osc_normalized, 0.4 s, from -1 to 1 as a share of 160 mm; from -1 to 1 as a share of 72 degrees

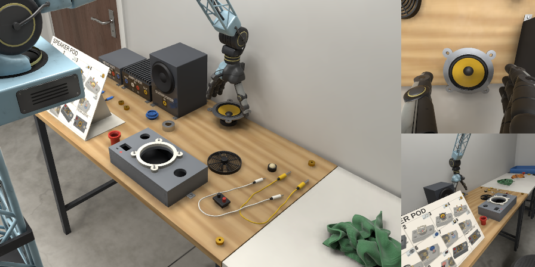R 857 120 101, -2 0 -100, -2 100 0, 152, tips 0 -93 176, 30 90 178, 0 90 178, -30 90 178. Base. Camera -166 -977 996, 51 64 -58, 78 -62 0

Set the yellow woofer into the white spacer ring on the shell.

[0.014, 0.000, -0.035, -0.002, -0.002, -0.001, -1.00, 0.000, 0.000, 0.000, 0.000, 0.000, 0.000, 0.000, 0.000, 0.000, 0.000, 0.000, 0.000, 0.000, 0.000, 0.000]
